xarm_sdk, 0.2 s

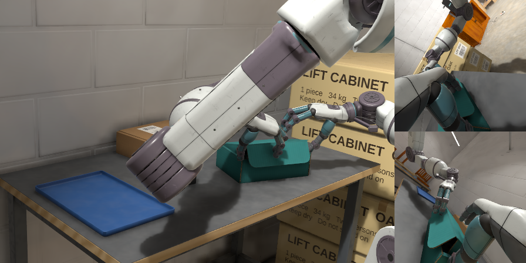R 621 -44 124, 26 57 -78, 8 79 60, 95, tips 21 -2 153, 30 113 154, 6 113 154. L 550 118 100, 41 -16 -90, 10 99 -13, 90, tips 22 0 153, 30 -108 155, 7 -114 154. Base. Camera -784 747 571, 92 -29 -27, -29 -96 6
right.set_servo_cartesian([621.0, -44.3, 123.9, 142.3, 9.3, 167.4])
right.set_gripper_position(677)
right.move_thumb(21.0, -2.3, 152.8)
right.move_index(30.2, 112.9, 154.5)
right.move_middle(5.9, 113.0, 154.3)
left.set_servo_cartesian([549.6, 118.0, 100.3, -172.0, 25.1, 177.7])
left.set_gripper_position(646)
left.move_thumb(21.7, -0.3, 153.3)
left.move_index(29.5, -108.4, 154.6)
left.move_middle(6.7, -114.0, 154.0)
base.move(0.0, 0.0, 0.0)

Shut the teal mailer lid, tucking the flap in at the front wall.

right.set_servo_cartesian([616.8, -40.9, 118.2, 146.4, 13.2, 170.7])
right.set_gripper_position(653)
right.move_thumb(24.0, 1.8, 152.8)
right.move_index(30.5, 113.3, 154.5)
right.move_middle(6.0, 113.0, 154.3)
left.set_servo_cartesian([549.9, 116.4, 93.9, -176.2, 24.5, 175.1])
left.set_gripper_position(533)
left.move_thumb(22.2, -5.6, 153.8)
left.move_index(29.5, -109.9, 154.6)
left.move_middle(5.7, -111.3, 154.1)
